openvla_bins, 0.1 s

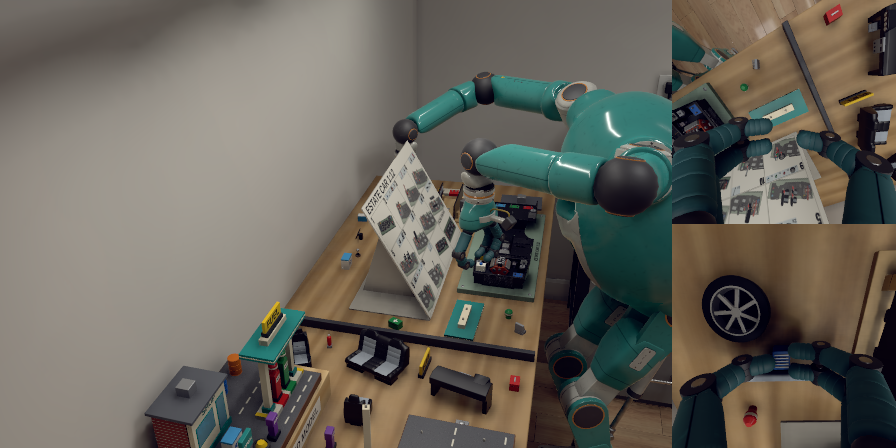R 208 -51 2002, 5 89 44, 96 8 -28, 12, tips 0 -17 129, 12 12 131, -12 12 130. L 289 81 1380, 7 89 45, -76 34 -56, 23, tips 0 21 129, 12 -19 131, -12 -19 131. Base. Camera 1688, -6 -89 -46

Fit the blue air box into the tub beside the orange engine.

128 122 125 128 128 128 0 128 130 128 128 128 128 128 127 128 128 128 128 128 128 128 46 128 128 128 128 128 128 128 128 128 128 128 128
